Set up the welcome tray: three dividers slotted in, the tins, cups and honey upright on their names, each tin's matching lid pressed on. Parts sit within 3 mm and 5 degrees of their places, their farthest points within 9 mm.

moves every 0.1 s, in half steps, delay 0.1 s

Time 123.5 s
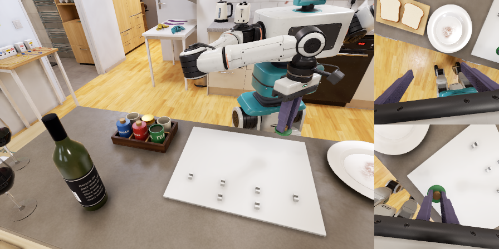C537 R566601376500600499411500454020e498553402 L655553380500600500401500487128e705499434

R399486516
R399496516
R399500516
R399500514
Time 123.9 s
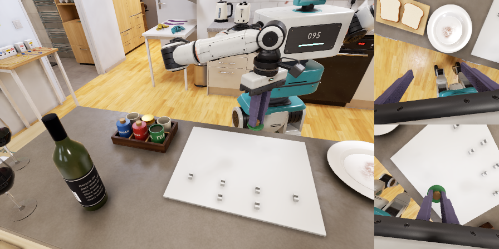C537 R547599379500600500411500454020e487553415 L655553380500600500401500487128e705499434

R399500514
R397500515
R397500517
R399500516
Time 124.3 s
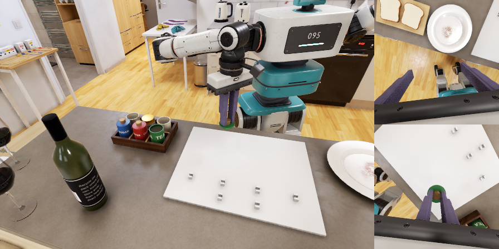C537 R521599383500600500411500454020e476553439 L655553380500600500401500487128e705499434

R399500514
R399500514
R397500515
R397500515e494500551
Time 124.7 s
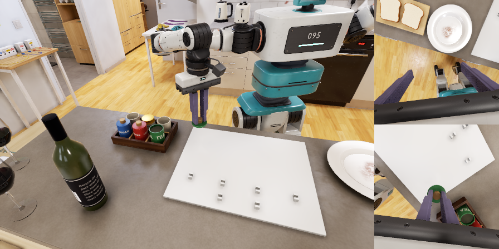C537 R498599386500600500411500454020e473552454 L655553380500600500401500487128e705499434

R399502514e498504542
R399502514e498504535
R401506516
R411508513
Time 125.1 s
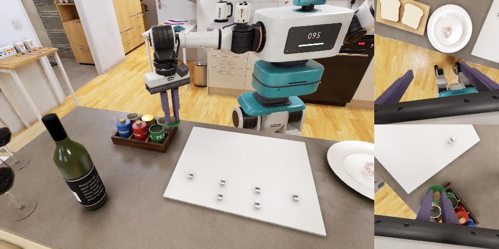C537 R479600389501600500411501454020e473552461 L655553380500600500401500487128e705499434

R433512510
R458514506
R480510503
hold
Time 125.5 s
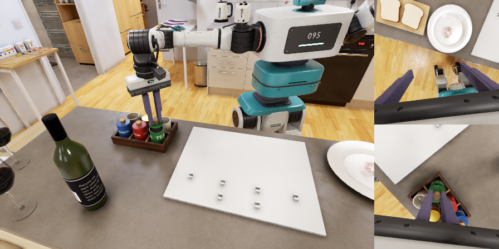C537 R466603392500600500411500454020e473552464 L655553380500600500401500487128e705499434

hold
hold
R502508500
R502516500
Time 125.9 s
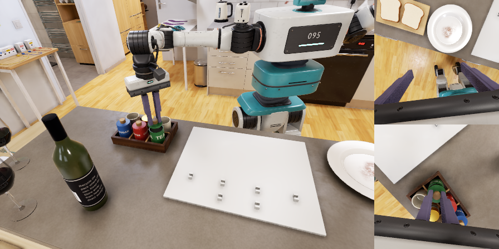C537 R465603391500600500411500454020e473552465 L655553380500600500401500487128e705499434

R502518500
R500516500
R500514502
R500512500
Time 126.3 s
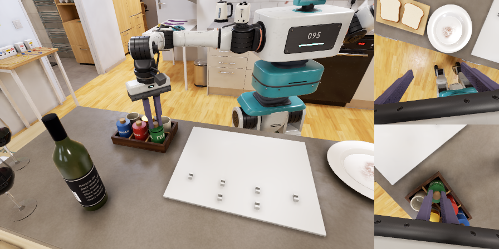C537 R466607392500600500411500454020e473552465 L655553380500600500401500487128e705499434

R500514500
R500514500
R500520500
R500526500
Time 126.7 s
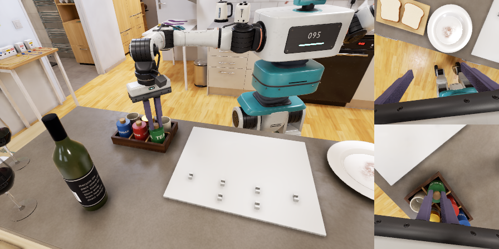C537 R466608392499600499411499454020e473551466 L655553381500600500401500487128e705499434

R500530500
R500532500
hold
hold
R500520500
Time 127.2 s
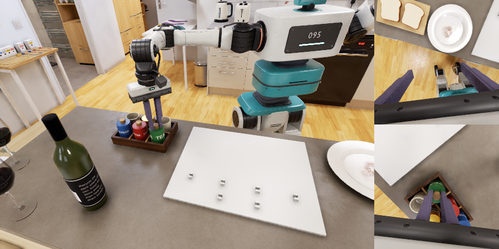C537 R466609392499600499411499454020e473551466 L655553381500600500401500487128e705499434

R500508500
R500500500
R500492500
hold
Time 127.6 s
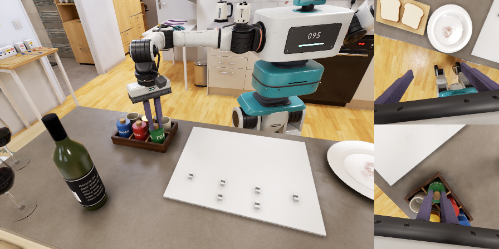C537 R466608392500600500411500454020e473551466 L655553380500600500401500487128e705499434

R502494500
hold
hold
R498502500
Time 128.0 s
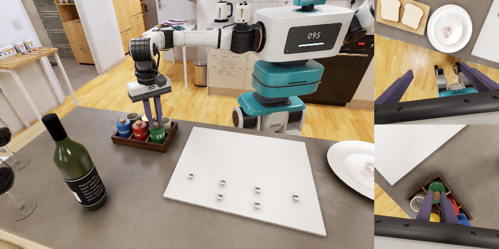C537 R466607392500600500411500454020e473551466 L655553380500600500401500487128e705499434

R498504500
R498506500
R500506500500500500520
R500502500
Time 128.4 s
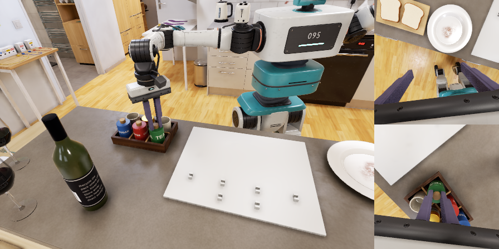C537 R465608392500600500411500454020e473551466 L655553380500600500401500487128e705499434

R500498500
hold
hold
hold
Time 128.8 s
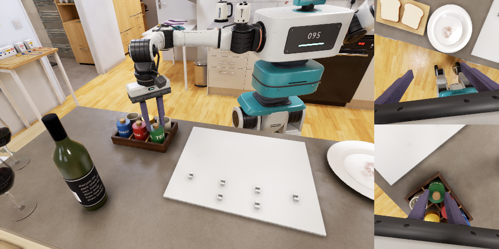C537 R465608392500600500411500454040e473551466 L655553380500600500401500487128e705499434

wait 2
R500482500
R500462502500500500540e499508494
R504440509500500500540
R507426521500500500540
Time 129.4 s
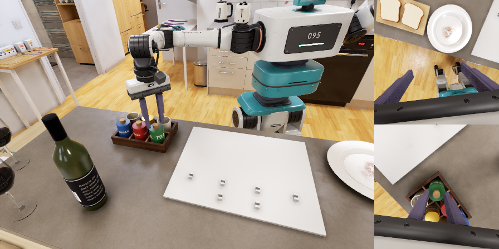C537 R466602392500600500411500454040e473552465 L655553380500600500401500487128e705499434

R511428538500500500540
R514440550500500500540e504482534 Le500500502
R513460546502500500540e506476540
R510478533502500500540e505480530
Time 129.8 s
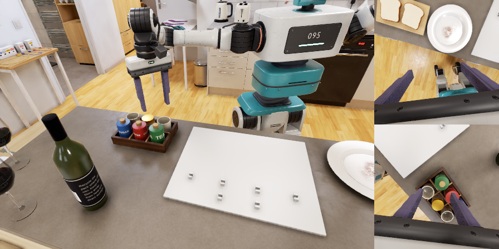C537 R468588401499600499411499454091e474549471 L655553380500600500401500487128e705499434

R506490515501500498526e503486514
Re501496504
R500500500500500500500
hold
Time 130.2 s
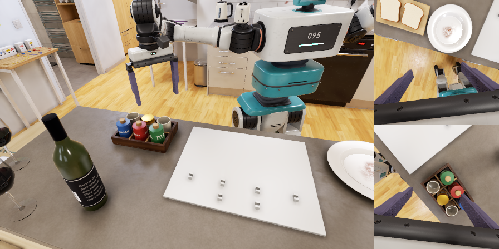C537 R469586404500600500411500454128e474547473 L655553380500600500401500487128e705499434

hold
hold
hold
hold
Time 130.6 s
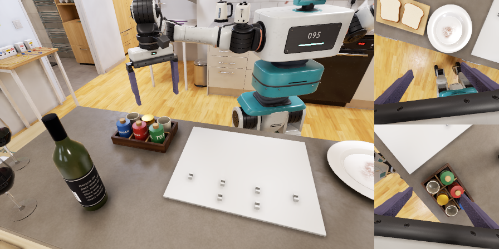C537 R469586404500600500411500454128e474547473 L655553380500600500401500487128e705499434

hold
hold
hold
hold
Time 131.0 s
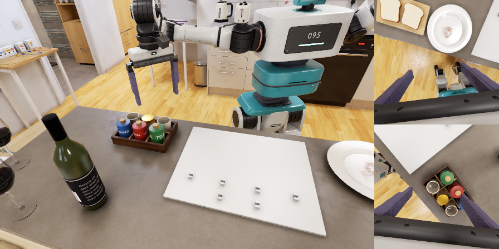C537 R469586404500600500411500454128e474548473 L655553380500600500401500487128e705499434

done
